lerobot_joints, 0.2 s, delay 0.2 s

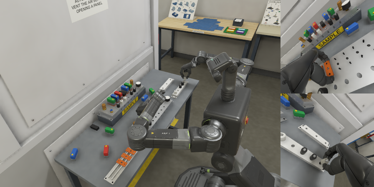R joints 122 96 -107 113 79 -62 18, 431 -469 71, 0 0 -100, 100 1 0, 13, tips 15 32 124, 25 60 125, 6 60 125, -10 41 57, -21 41 52. L joints 95 31 -87 115 53 -88 86, 492 59 45, -1 -1 -100, -100 -3 1, 53, tips 14 -12 124, 24 -80 125, 6 -81 125, -10 -43 56, -22 -42 50. Torso joints 212. Base. Camera -56 893 970, 46 -66 -60, -84 -53 -6
{"right_j1.pos": 121.8, "right_j2.pos": 96.1, "right_j3.pos": -107.1, "right_j4.pos": 112.7, "right_j5.pos": 79.2, "right_j6.pos": -62.4, "right_j7.pos": 18.5, "right_grip.pos": 13, "right_thumb_x.pos": 14.6, "right_thumb_y.pos": 32.4, "right_thumb_z.pos": 123.9, "right_index_x.pos": 24.8, "right_index_y.pos": 60.4, "right_index_z.pos": 125.4, "right_middle_x.pos": 6.4, "right_middle_y.pos": 60.0, "right_middle_z.pos": 125.1, "right_ring_x.pos": -9.6, "right_ring_y.pos": 41.2, "right_ring_z.pos": 57.0, "right_little_x.pos": -21.5, "right_little_y.pos": 40.9, "right_little_z.pos": 51.8, "left_j1.pos": 95.4, "left_j2.pos": 30.9, "left_j3.pos": -87.4, "left_j4.pos": 114.9, "left_j5.pos": 53.1, "left_j6.pos": -88.5, "left_j7.pos": 85.6, "left_grip.pos": 56, "left_thumb_x.pos": 14.5, "left_thumb_y.pos": -12.1, "left_thumb_z.pos": 124.3, "left_index_x.pos": 23.7, "left_index_y.pos": -80.2, "left_index_z.pos": 125.4, "left_middle_x.pos": 5.6, "left_middle_y.pos": -80.9, "left_middle_z.pos": 124.8, "left_ring_x.pos": -9.8, "left_ring_y.pos": -43.2, "left_ring_z.pos": 55.7, "left_little_x.pos": -21.9, "left_little_y.pos": -41.7, "left_little_z.pos": 50.4, "t1.pos": 212.3, "forward.pos": 0.0, "left.pos": 0.0, "turn_left.pos": 0.0}

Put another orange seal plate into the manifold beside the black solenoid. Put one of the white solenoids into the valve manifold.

{"right_j1.pos": 122.3, "right_j2.pos": 95.8, "right_j3.pos": -106.2, "right_j4.pos": 112.4, "right_j5.pos": 79.9, "right_j6.pos": -63.7, "right_j7.pos": 18.1, "right_grip.pos": 1, "right_thumb_x.pos": 16.9, "right_thumb_y.pos": 52.2, "right_thumb_z.pos": 116.9, "right_index_x.pos": 21.6, "right_index_y.pos": 48.6, "right_index_z.pos": 121.3, "right_middle_x.pos": 5.4, "right_middle_y.pos": 50.0, "right_middle_z.pos": 121.1, "right_ring_x.pos": -10.6, "right_ring_y.pos": 42.1, "right_ring_z.pos": 56.4, "right_little_x.pos": -21.3, "right_little_y.pos": 41.4, "right_little_z.pos": 51.3, "left_j1.pos": 95.4, "left_j2.pos": 30.9, "left_j3.pos": -87.4, "left_j4.pos": 114.9, "left_j5.pos": 53.1, "left_j6.pos": -88.4, "left_j7.pos": 85.6, "left_grip.pos": 40, "left_thumb_x.pos": 15.5, "left_thumb_y.pos": -17.1, "left_thumb_z.pos": 124.3, "left_index_x.pos": 23.7, "left_index_y.pos": -78.2, "left_index_z.pos": 125.4, "left_middle_x.pos": 5.6, "left_middle_y.pos": -78.9, "left_middle_z.pos": 124.8, "left_ring_x.pos": -9.9, "left_ring_y.pos": -43.4, "left_ring_z.pos": 55.7, "left_little_x.pos": -21.2, "left_little_y.pos": -40.9, "left_little_z.pos": 51.1, "t1.pos": 212.3, "forward.pos": 0.1, "left.pos": 0.0, "turn_left.pos": 0.0}
